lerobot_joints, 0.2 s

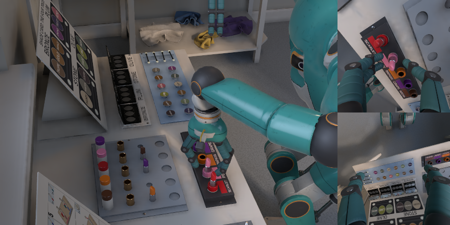R joints 137 55 -65 114 117 -100 4, 385 -49 256, 0 0 -100, 0 100 0, 126, tips 0 -75 146, 12 74 147, -12 74 147. L joints 76 93 -46 125 -88 86 34, 418 316 43, -4 1 -100, 94 -33 -4, 42, tips 0 29 146, 12 -30 147, -12 -30 146. Torso joints 318. Camera 518 1133 816, -1 -80 -60, -100 1 0
{"right_j1.pos": 137.0, "right_j2.pos": 55.1, "right_j3.pos": -65.3, "right_j4.pos": 114.4, "right_j5.pos": 117.3, "right_j6.pos": -99.9, "right_j7.pos": 4.4, "right_grip.pos": 100, "right_thumb_x.pos": 0.0, "right_thumb_y.pos": -74.9, "right_thumb_z.pos": 145.6, "right_index_x.pos": 11.5, "right_index_y.pos": 73.6, "right_index_z.pos": 146.7, "right_middle_x.pos": -11.5, "right_middle_y.pos": 73.6, "right_middle_z.pos": 146.7, "left_j1.pos": 75.8, "left_j2.pos": 92.8, "left_j3.pos": -45.5, "left_j4.pos": 124.7, "left_j5.pos": -87.8, "left_j6.pos": 86.4, "left_j7.pos": 33.9, "left_grip.pos": 33, "left_thumb_x.pos": 0.0, "left_thumb_y.pos": 28.6, "left_thumb_z.pos": 145.7, "left_index_x.pos": 11.5, "left_index_y.pos": -30.0, "left_index_z.pos": 146.5, "left_middle_x.pos": -11.5, "left_middle_y.pos": -30.5, "left_middle_z.pos": 146.3, "t1.pos": 317.7}

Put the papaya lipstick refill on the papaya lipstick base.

{"right_j1.pos": 137.0, "right_j2.pos": 55.1, "right_j3.pos": -65.3, "right_j4.pos": 114.4, "right_j5.pos": 117.3, "right_j6.pos": -99.9, "right_j7.pos": 4.4, "right_grip.pos": 100, "right_thumb_x.pos": 0.0, "right_thumb_y.pos": -74.9, "right_thumb_z.pos": 145.6, "right_index_x.pos": 11.5, "right_index_y.pos": 73.6, "right_index_z.pos": 146.8, "right_middle_x.pos": -11.5, "right_middle_y.pos": 73.6, "right_middle_z.pos": 146.8, "left_j1.pos": 76.8, "left_j2.pos": 93.4, "left_j3.pos": -44.6, "left_j4.pos": 124.8, "left_j5.pos": -86.3, "left_j6.pos": 87.6, "left_j7.pos": 33.9, "left_grip.pos": 32, "left_thumb_x.pos": 0.0, "left_thumb_y.pos": 28.8, "left_thumb_z.pos": 145.6, "left_index_x.pos": 11.5, "left_index_y.pos": -28.3, "left_index_z.pos": 146.5, "left_middle_x.pos": -11.5, "left_middle_y.pos": -27.3, "left_middle_z.pos": 146.3, "t1.pos": 317.7}
